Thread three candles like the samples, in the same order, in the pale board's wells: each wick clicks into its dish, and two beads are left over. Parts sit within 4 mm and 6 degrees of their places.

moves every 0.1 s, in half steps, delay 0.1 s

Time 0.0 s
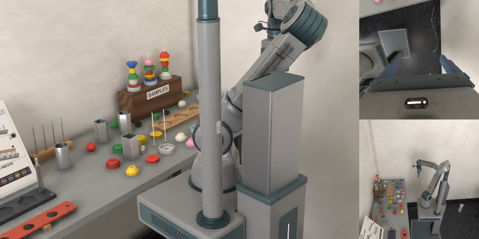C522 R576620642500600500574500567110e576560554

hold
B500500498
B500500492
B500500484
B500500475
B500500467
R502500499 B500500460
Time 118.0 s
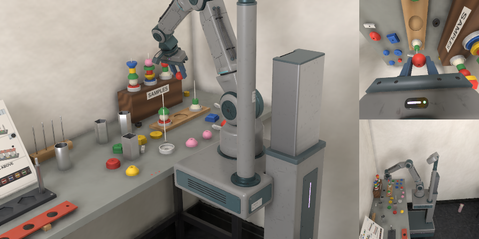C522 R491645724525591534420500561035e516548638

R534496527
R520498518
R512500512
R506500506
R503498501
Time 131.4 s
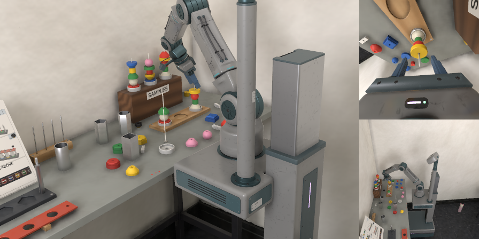C522 R507659738539590516462500592062e506561655

R560504488501504502500
R574522473500506500500
R573532455500508500500
R566538434500510500500
R558538420500510500500
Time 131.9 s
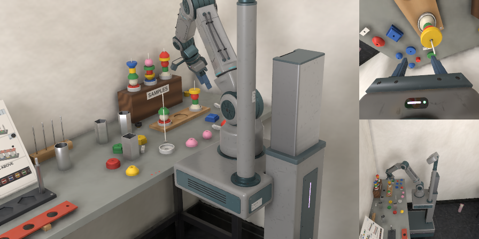C522 R521660732540591515466500594062e511557652

R546540413500508500500
R540540410500508500500
R538538411498510501500
R533536414498510501500
R528530428
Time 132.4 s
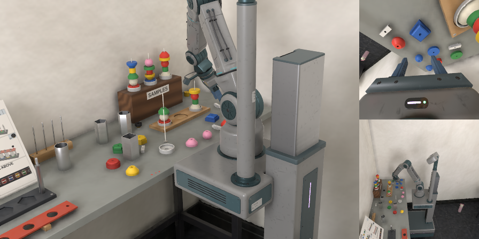C522 R533671710540591512473499596062e515552644

R519522445499504498500
R514514464499504498500
R509510476
R505506485500502500500
R502502492
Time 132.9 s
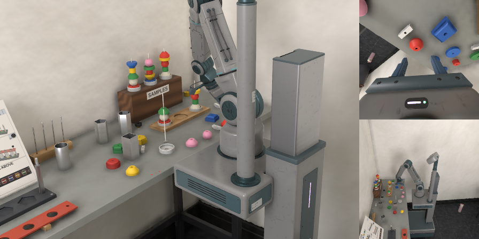C522 R538676698541591510477499597062e514550641

hold
R502500499
hold
hold
hold
R500518500498500501500e484510512
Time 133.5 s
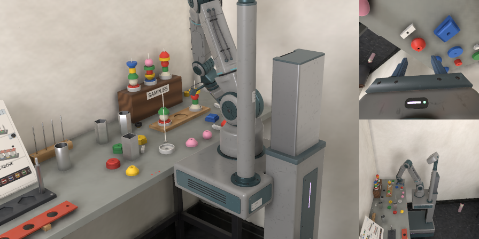C522 R538677696541591510478499598062e514550641

R500534500
R497546499
R499548498
R500542500
R498530501
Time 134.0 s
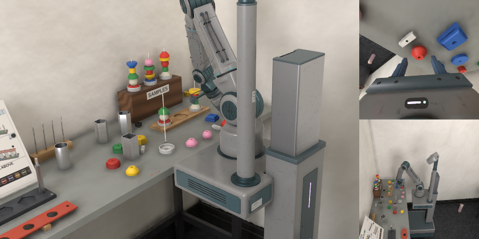C522 R538686696541591509478500598062e508555647

R498518501500500500500
R500510500
R500504500
hold
R500498500500500500460
R500500500500500500460
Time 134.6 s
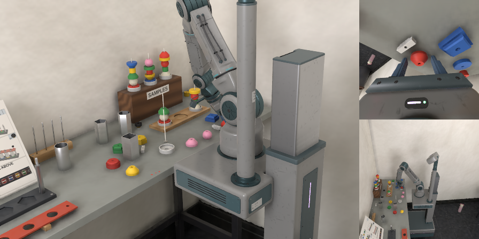C522 R538690696541591509478500598062e506558650

R500500500500500500460
R500500500500500500490
R500496500500500500490
R500480500500500500490
R498460504
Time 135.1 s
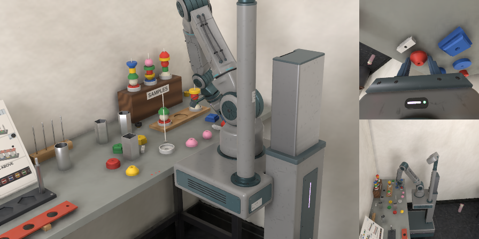C522 R538689696541591509478500598045e506558650

R491434512500504500500
R481418523500508500500
R470412536500514500500
R460418546499516498500
R448428558499520498500
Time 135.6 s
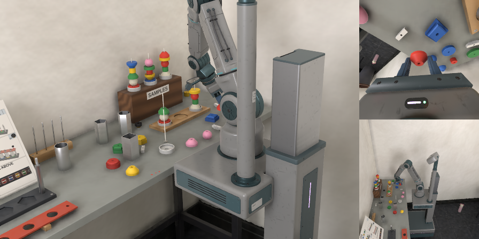C522 R533670702541591506485500599045e514550641

R442440566500522500500
R437450571500524500500
R437456574500526500500
R435460575500526500500
R435462575500526500500
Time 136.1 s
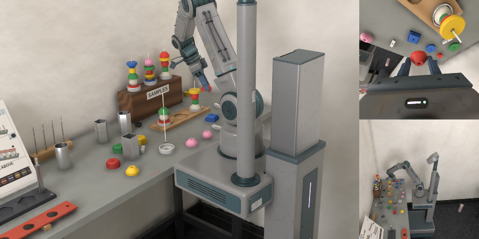C522 R518656719542591497506501600045e510554647

R436462572500524500500
R438464568502524499500
R450470557502520499500
R461478544500514500500
R475484528501510502500
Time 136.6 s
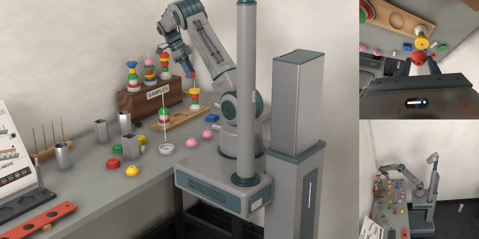C522 R503647736541591489526501597045e502567660

R484490521500506500500
R491494512500504500500
R495496507
R498498501
hold
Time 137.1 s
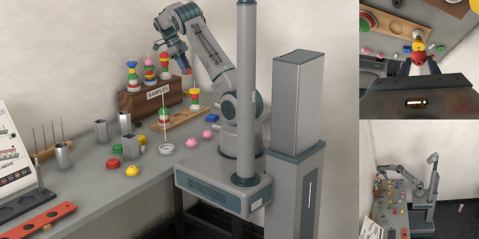C522 R499645740540591487530501595045e501572665

hold
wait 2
R511502496
R524504493
R531506489
R531508489
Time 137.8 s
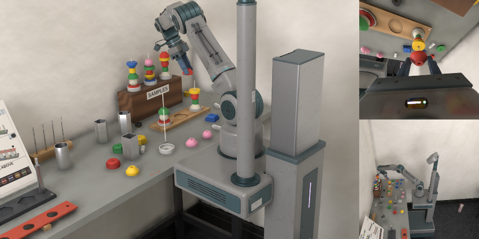C522 R501645739540591487530501595045e501571664

R526510489
R519512493e499494494
R510516497
R502520499
R500522500
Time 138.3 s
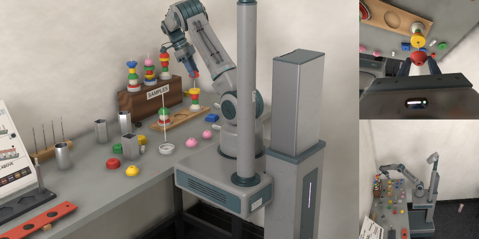C522 R507648737540591487530501595045e503569663

R500522500
R500532500
R500540500
R500540500
R500532500
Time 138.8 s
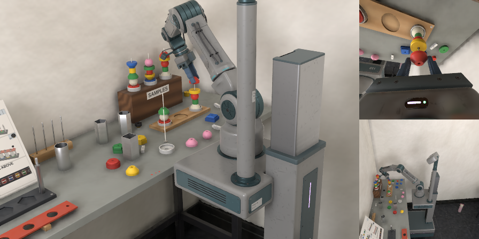C522 R507656737540591487530501595045e501571664

R500520500
R500512500500500500514
hold
hold
hold
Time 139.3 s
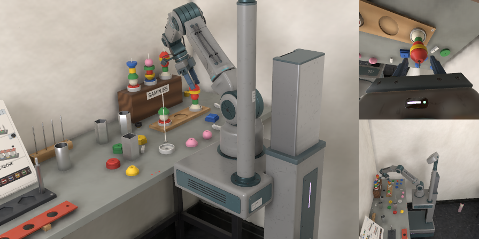C522 R507661737540591487530501595059e501573666

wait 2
R497480502
R495458503502500499500
R493436504503502501500
R496428509502502503500
R506444526503508510500
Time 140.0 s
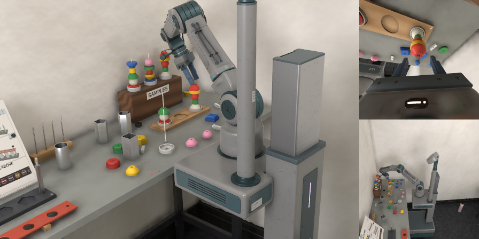C522 R506654738540591488530500595059e501570664

R515474545505512516500
R519512565508518521500
R519536577510520524500
R516550583513522527500
R510556585513522527485
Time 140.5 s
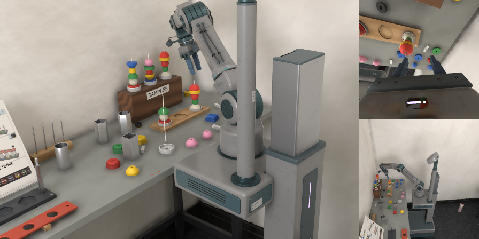C522 R509649750525596489542500591059e509574672

R497558583515522526500
R486558582518522527500
R477556583520522526500
R472556583520522526500
R463558584519522524500
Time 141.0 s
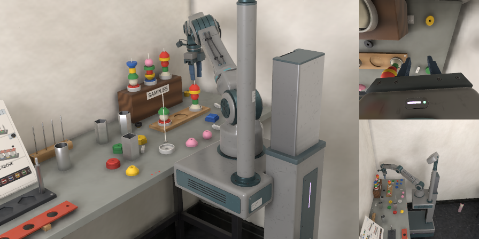C522 R508664772501600500559500581044e517589685

R460554579520522523500
R464544565517518518500
R471532549514514513500
R478522534511508510500
R485514522507506508500
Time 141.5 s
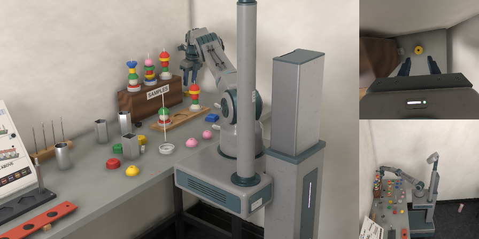C522 R501675789486598514571500570044e520608694

R492508514505504504500
R495504507
R497502502
hold
hold
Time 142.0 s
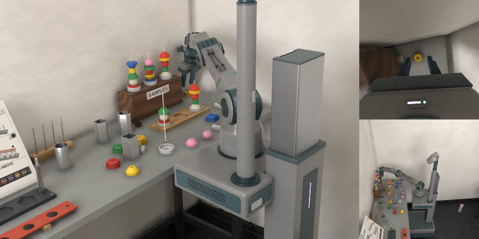C522 R498678793483597519574500567044e520611695

hold
hold
R495522499
R490544499
R492554498
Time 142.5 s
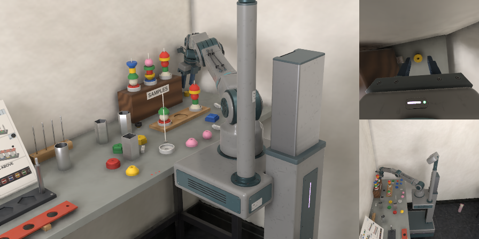C522 R498679793483597519574500567044e520612695

R497544499
R500526500
R500514500
hold
hold
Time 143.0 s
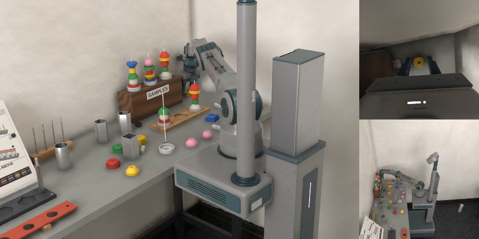C522 R497689793483597519574500567044e519616696

hold
R500500500500500500460
R500500500500500500460
R500500500500500500473
hold
R500488500
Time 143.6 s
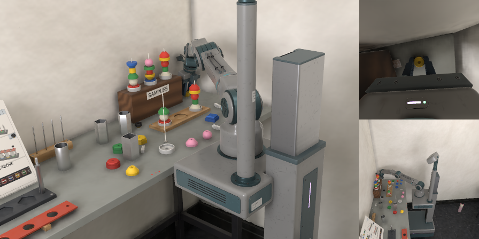C522 R497689793483597519574500567027e519616696

R500470500
R501442497
R502418492
R504402484
R510400473
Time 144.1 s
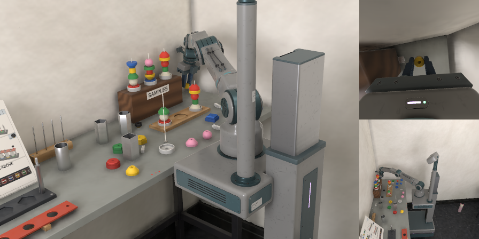C522 R497676792483597519574500567027e519610694

R515410459e495400456
R523428436e494382441
R520450415e495378429
R507464401500496500500e498386420
R491474397498492501500e496404421
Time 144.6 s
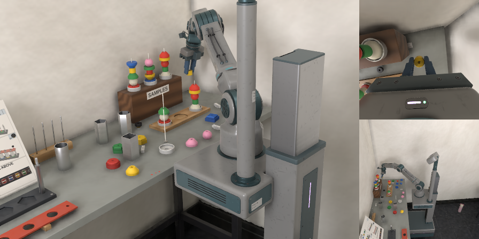C522 R501658779482596520574500567027e519582682

R476476396497490499500
R467476399497488499500
R457476402499486498500
R450476406500486500500
R446476407500486500500
